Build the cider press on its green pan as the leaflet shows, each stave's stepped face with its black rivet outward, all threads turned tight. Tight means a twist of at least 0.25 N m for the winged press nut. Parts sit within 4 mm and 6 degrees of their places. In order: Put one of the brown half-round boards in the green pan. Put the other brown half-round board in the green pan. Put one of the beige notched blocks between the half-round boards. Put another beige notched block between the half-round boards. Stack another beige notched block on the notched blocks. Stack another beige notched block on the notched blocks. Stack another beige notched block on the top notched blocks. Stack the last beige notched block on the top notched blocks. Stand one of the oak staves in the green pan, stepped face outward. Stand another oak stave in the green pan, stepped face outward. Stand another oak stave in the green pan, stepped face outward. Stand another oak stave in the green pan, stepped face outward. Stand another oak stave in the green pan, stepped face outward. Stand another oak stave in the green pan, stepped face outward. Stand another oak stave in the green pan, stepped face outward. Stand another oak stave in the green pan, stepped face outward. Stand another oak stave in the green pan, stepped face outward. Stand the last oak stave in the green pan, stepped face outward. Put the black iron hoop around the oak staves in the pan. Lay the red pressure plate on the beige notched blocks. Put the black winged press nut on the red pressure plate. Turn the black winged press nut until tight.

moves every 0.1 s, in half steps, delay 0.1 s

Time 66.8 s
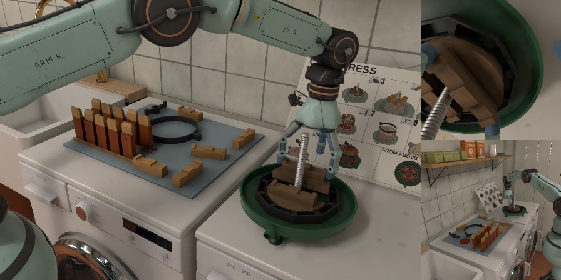C528 R556603423497600495600503494115t500436647i563536647m450531648e479522397

R498502491500504502500
R496502491
R497502493500502500500
R499504496500502500500
R500508498
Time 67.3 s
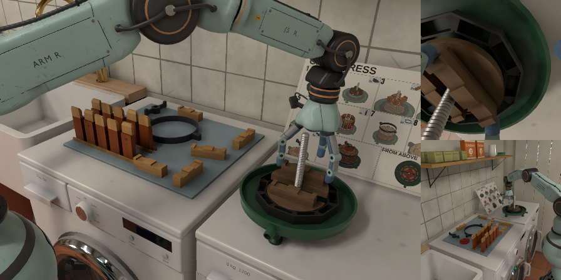C528 R555604421496600495600504491115t500436647i563536647m450531648e479521396

R500512500
R500510500
R500506502
R502506502
R502508502
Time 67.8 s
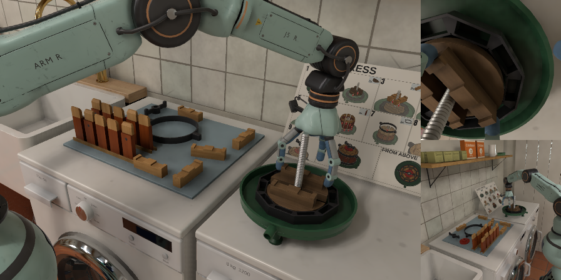C528 R555606421496600495600504491115t500436647i563536647m450531648e479522396

R502508502
R500508500
R498510500
R498510500
R500510500
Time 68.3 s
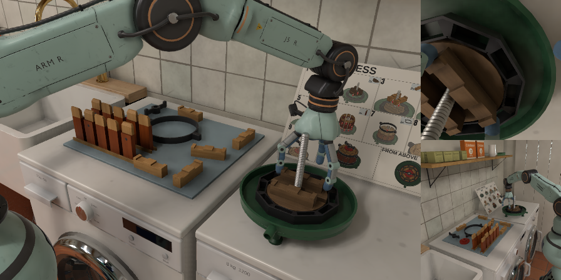C528 R555609421496600495600504491115t500436647i563536647m450531648e479523396

R500506498
hold
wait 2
Rt500501502i502501500m495503500
Rt500491498m493504499
Rt500490498m492504499
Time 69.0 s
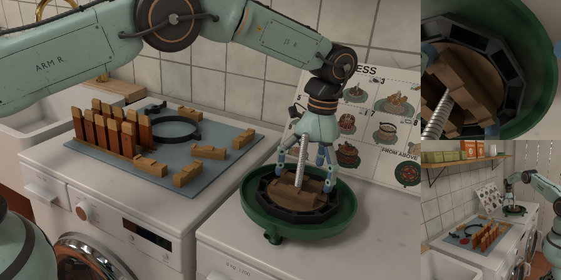C528 R555610421496600495600504491117t500435648i564537647m448532648e480524396

R500502500t500489497m494503499
Rt500491497m495502499
Rt500494498m495501499
Rt500496499
Rt500498500m496501500
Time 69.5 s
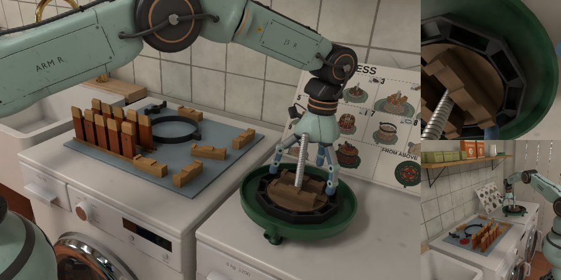C528 R555610421496600495600504491134t500421644i565538647m439536647e480524396

Rt500498500
Rt500497499m498501500
Rt500496499
hold
R500496500t500497499
R500482500t500497499
R497466504t500497499
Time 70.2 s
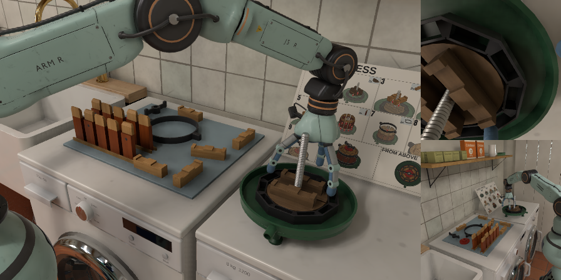C528 R555610421496600495600504491140t500415643i565538647m436537647e480524396

R483466521502494498500
R466472546502488498500t500498499
R449484571504482499500t500498499
R437494587505478497500t500498499
R432500594505476497500
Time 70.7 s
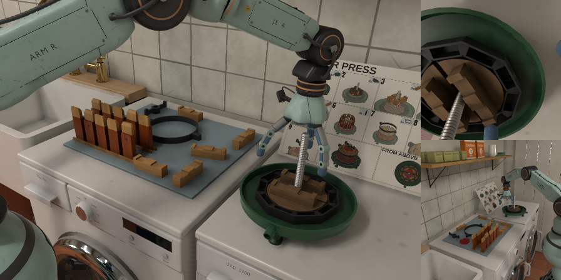C528 R550603428497600496600503497142t500412642i565538647m436537647e474515400

R429500598507476497500t500499500
R426500601507476497500t500499500
R426498601505474497500t500499500
R428498600505474495500t500498499
R426500601505474495500
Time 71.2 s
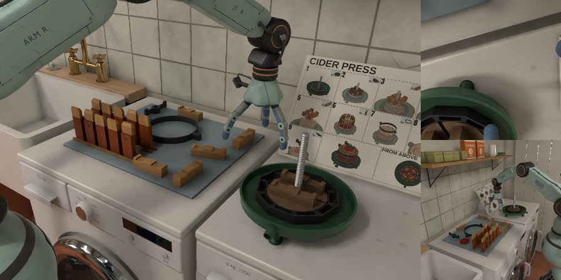C528 R529602457501600501597499523142t500410641i565538647m436537647e462508411

R426500601505476497500t500498499
R428500600505476497500
R428500600505474495500
R429500598505474495500t500499500
R426502599505474495500
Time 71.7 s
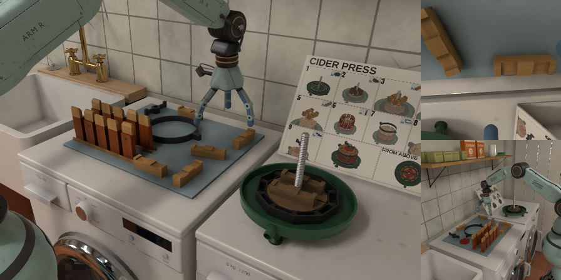C528 R509602485505600505589493545142t500408640i565538647m436537647e451508423

R429502598505476495500t500499500
R428500600505476495500t500498499
R428500600503474495500
R428500600504474493500t500498499
R434504593504478493500
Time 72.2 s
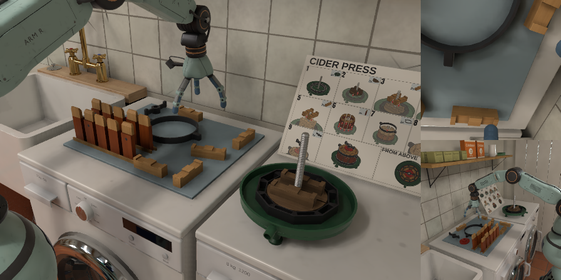C528 R490602513508599510575487565142t500406639i565538647m436537647e441515436

R443516578503480495500
R458530557503484496500t500499500
R477538532t500499499
R493538513502498498500t500498499
R499524504
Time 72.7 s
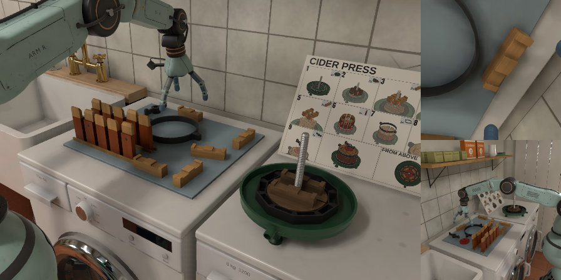C528 R477607531511598513563483576142t500404639i565538647m436537647e435530446

R500508502t500499500
Rt500499500
Rt500499499
R500502498t500498499
R502516498498500502500t500498499
